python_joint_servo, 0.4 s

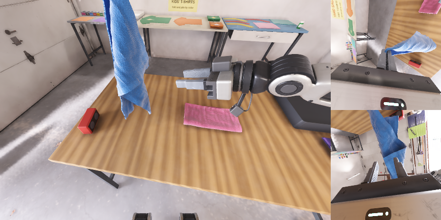R joints 82 66 -84 133 77 -19 11, 410 -53 323, 43 85 -31, -89 45 0, 43. L joints 133 36 -84 97 92 -90 -36, 473 118 556, 70 -11 -71, -70 11 -71, 3. Torso joints 447. Base. Head 0 48. Camera 119 0 518, 67 0 -74, 0 -100 0
right.servo_j([1.435, 1.150, -1.471, 2.317, 1.336, -0.339, 0.186])
right.gripper.move(0.043)
left.servo_j([2.319, 0.626, -1.463, 1.689, 1.609, -1.570, -0.622])
left.gripper.move(0.003)
torso.move(0.447)
base.move(0.000, 0.000, 0.000)
head.move(0.001, 0.839)

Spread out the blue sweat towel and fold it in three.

right.servo_j([1.435, 1.150, -1.471, 2.317, 1.335, -0.340, 0.187])
left.servo_j([2.259, 0.669, -1.405, 1.670, 1.662, -1.499, -0.825])
left.gripper.move(0.001)
